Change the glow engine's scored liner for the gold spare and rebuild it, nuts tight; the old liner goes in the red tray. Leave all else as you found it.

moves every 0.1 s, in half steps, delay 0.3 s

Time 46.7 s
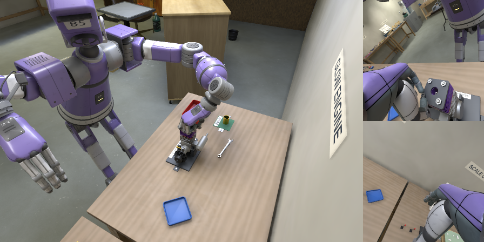C543 R419602324500600500579500438096t515488623i521606624m504606625r487607622e332577361 L505659407500600499599500511004t517467607i518439607m506457574r490460566e507610474

hold
L500500500t500498500i500501501
L498500500502498498500t500495500i500504501
Li500505500
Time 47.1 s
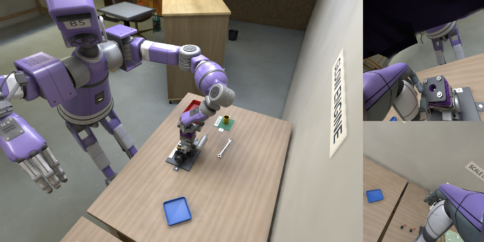C543 R419602324500600500579500438096t515488623i521606624m504606625r487607622e332577361 L505659407500600500600500497004t517467607i518439607m506457574r490460566e505609470

L500498502500494500500t500501500i500506500
L500500500500484500500i500501499
L502500500500468500500t501498498i501503498m500500499r500500499
L504500499500432500500t501494496i501505496m500500497r500500497e519498566
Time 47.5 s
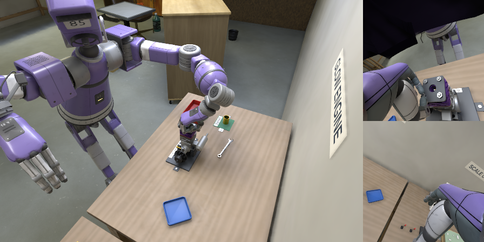C543 R419602324500600500579500438096t515488623i521606624m504606625r487607622e332577361 L505658407501600500600499499000t517465607i518443609m506457574r490460566e506609470

L504500501500400500500t501492496i501507496
L506500503500382500500m500500497r500500497e518488617
L505498503498382500500i501507496m500500497r500500497
L502500502498388500500m500500497e500464593
